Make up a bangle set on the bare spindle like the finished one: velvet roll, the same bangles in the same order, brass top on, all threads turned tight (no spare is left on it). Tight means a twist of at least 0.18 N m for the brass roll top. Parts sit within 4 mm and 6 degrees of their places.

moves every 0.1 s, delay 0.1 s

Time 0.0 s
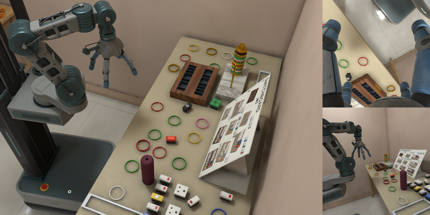C548 R452716500500600500519500598160t500407658i593500658m500593658r407500658e384659476

hold
B500500502
B500500508
B500500517
B500500526
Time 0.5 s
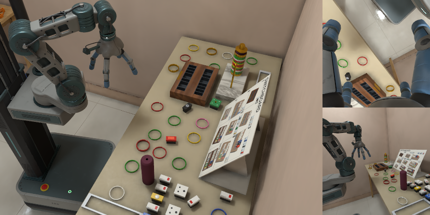C548 R452716502500600500517500598160t500407658i593500658m500593658r407500658e385659476

B500500534
R500500501 B500500542
B500500549
B500500555
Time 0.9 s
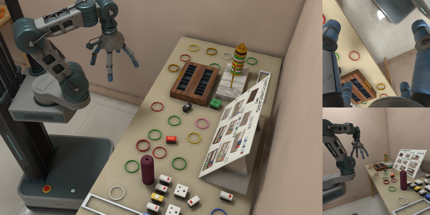C548 R452716512500600500506500600160t500407658i593500658m500593658r407500658e388659479

B500500560
B500500565
B500500570
B500500575
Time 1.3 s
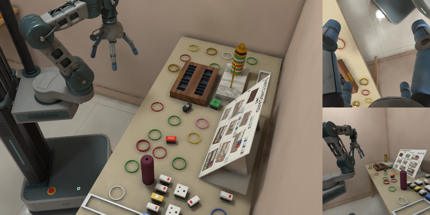C548 R450716530500600500487500599160t500407658i593500658m500593658r407500658e393659484

B500500578
B500500580
B500500582
B500500582
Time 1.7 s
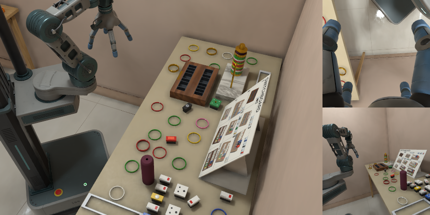C548 R443716551500600500464500593160t500407658i593500658m500593658r407500658e398659493

B500500582
B500500581
B500500579
B500500576
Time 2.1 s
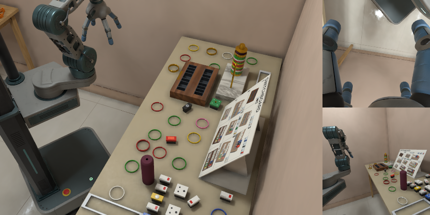C548 R430716570500600500442500582160t500407658i593500658m500593658r407500658e401659503

B500500572
B500500567
B500500562
B500500556
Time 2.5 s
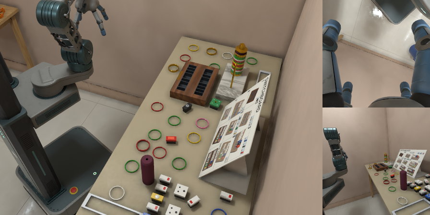C548 R415716584500600500426500567160t500407658i593500658m500593658r407500658e401659513

B500500550
B500500542
B500500535
B500500527
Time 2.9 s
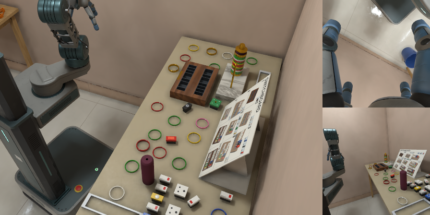C548 R404716591500600500417500556160t500407658i593500658m500593658r407500658e400659519

B500500519
B500500511
R501500499 B501500502
B506500492
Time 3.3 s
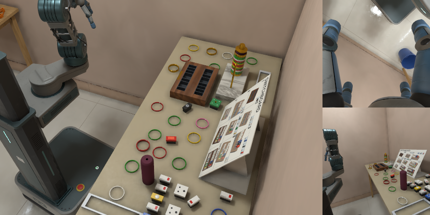C548 R400716593500600500414500552160t500407658i593500658m500593658r407500658e400659522

R501500500 B514500481
B522499471
B530499461
B537498453
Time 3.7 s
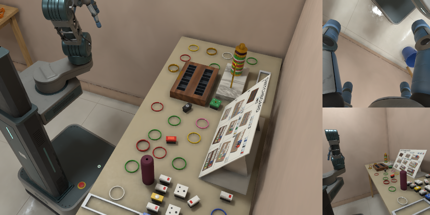C548 R409716597500600500418500557160t500407658i593500658m500593658r407500658e403659524

B543498445
B549497439
R501500500 B554497433
R502501500 B557496428
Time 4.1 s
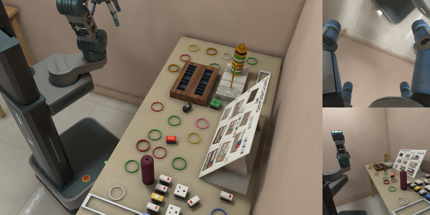C548 R435716603500600500429500571160t500407658i593500658m500593658r407500658e416659532

B560496424
B562495423
B563495422
B562495423
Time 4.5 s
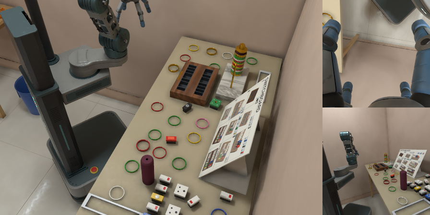C548 R472717603500600500448500585160t500407658i593500658m500593658r407500658e435659539

B560496426
B557496429
B554496433
B550497438
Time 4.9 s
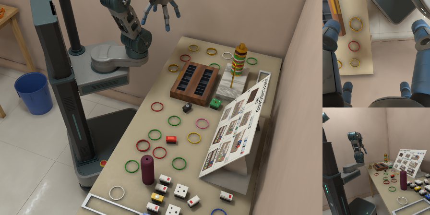C548 R506717596500600500469500595160t500407658i593500658m500593658r407500658e456659542

B544497447
R499499500 B537498454
B530498463
B523499473
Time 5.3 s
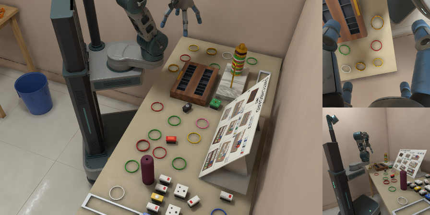C548 R529717586500600500484500599160t500407658i593500658m500593658r407500658e472659540

B515499483
R498499501 B506499492
R498499501
hold
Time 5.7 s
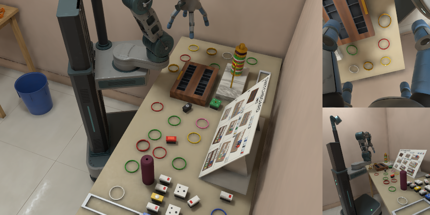C548 R535716583500600500488500599160t500407658i593500658m500593658r407500658e478659539

hold
R497501488t500503500i497500500m500497500r503500500 B500500500
R493502474500501500500t500512500i488500500m500488500r512500500
R490502458500503500500t500512500e477504480
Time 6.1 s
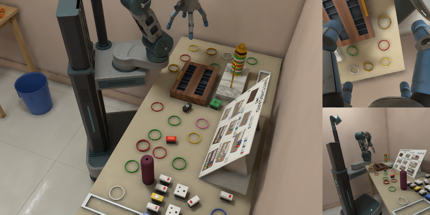C548 R533717578500600500489500599158t500412658i589500658m500589658r411500658e474660537

R488503450500504500500t500511499i489500499m500489499r511500499e472503477
R486503445500505500500t500511499i490500499m500490499r510500499e467503482
R486504444500506500500t500512500i489500500m500489500r511500500e465504488
R486504444500506500500t500513500i488500500m500488500r512500500e466503489
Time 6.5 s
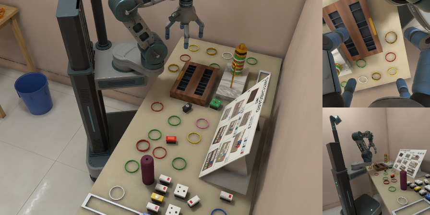C548 R528718559500600500495500600131t500426657i576500657m500576657r424500657e465661530

R485503444500506500500t500513500i488500500m500488500r512500500e469500492
R485502444499506501500t500512500i488500500m500488500r512500500e473500499
R485502444499506501500t500512500i488500500m500488500r512500500e477500508
R486502444499506500500t500512500i488500500m500488500r512500500e482498513
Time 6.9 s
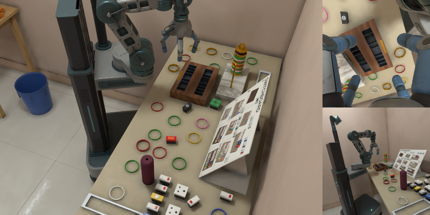C548 R522720535500600500503500600101t500442657i562500658m500562657r438500657e452661528

R486504444500506500500t500510500i488500500m500488500r512500500e489495512
R487505444499506500500t500505500i489500500m500489500r511500500
R487505444499506500500t500503500i495500500m500495500r505500500
R487504444499506499500
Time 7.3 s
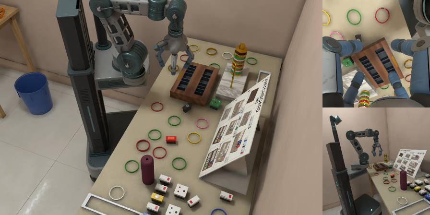C548 R515722512499600501511499599076t500453657i548500658m500548658r452500658e447659534

R486505443499506500500t500506499i493500499m500493499r507500499
R487505443498506500500t500501500i499500500m500499500r501500500
R488505444498506500500i499500500m500499500r501500500
R487505444498506500500
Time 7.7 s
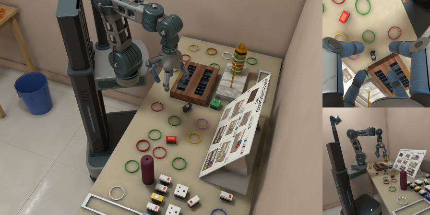C548 R509724488500600501519499598070t500456657i545500657m500545657r455500657e452656533

R487506444499506500500
R487506443499506500500
R487506443499506500500
R487506443498506500500
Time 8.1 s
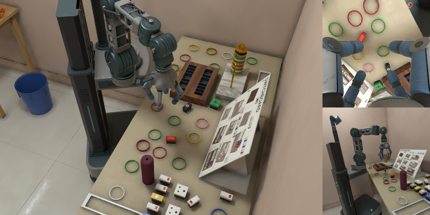C548 R503727464500600502527499596071t500455657i545500657m500545657r455500657e459654523

R488507444498506500500
R487507444498506500500
R487508443499506500500
R488508443499506500500
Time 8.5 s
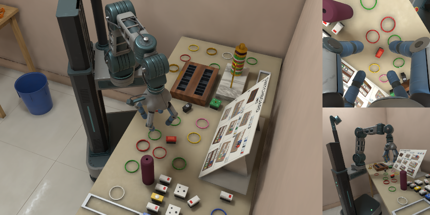C548 R496729441500600501535499594071t500455657i545500657m500545657r455500657e465657507

R488510444499505500500
R489511446498504500500
R489512450498504500500
R493513461
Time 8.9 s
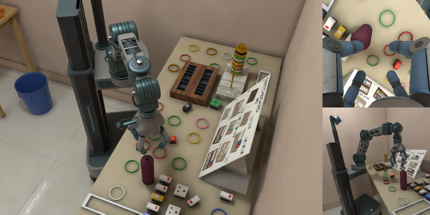C548 R490734418500600501541499591071t500455657i545500657m500545657r455500657e469666488

R496512475
R500507488
hold
hold
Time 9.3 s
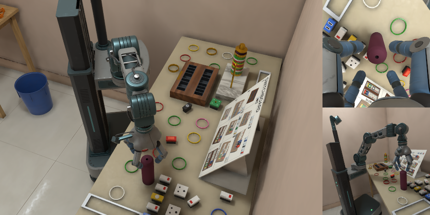C548 R488738408500600500542500591071t500455657i545500657m500545657r455500657e470675478

hold
hold
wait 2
R501500500
hold
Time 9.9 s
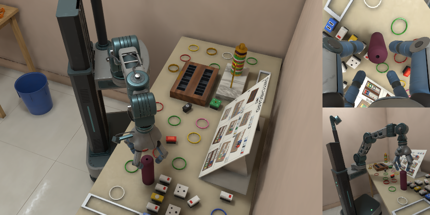C548 R488738408500600500543500590071t500455657i545500657m500545657r455500657e470674478

hold
hold
R500511502
R500523503
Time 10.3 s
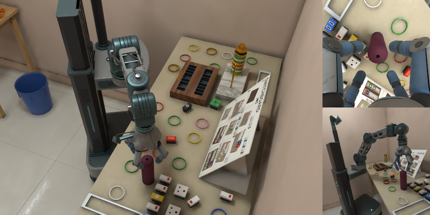C548 R488738408500600500543500590071t500455657i545500657m500545657r455500657e471675478

R499530503
R499531502
R500529501
R501525500
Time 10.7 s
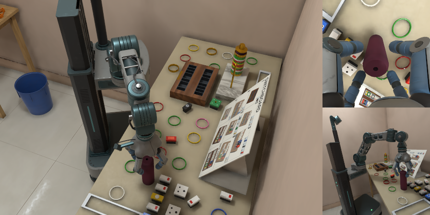C548 R488752409500600500543500590071t500455657i545500657m500545657r455500657e470675478

R500515500
hold
hold
Rt500506500i494500500m500494500r506500500
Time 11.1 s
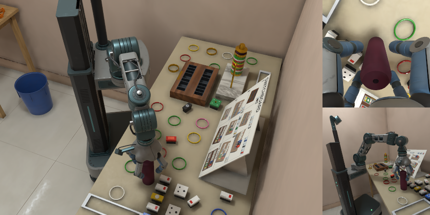C548 R488756409500600500543500590071t500455657i545500657m500545657r455500657e470676478

R500500500t500512500i488500500m500488500r512500500
Rt500512500i488500500m500488500r512500500
Rt500512500i488500500m500488500r512500500
Rt500512500i488500500m500488500r512500500
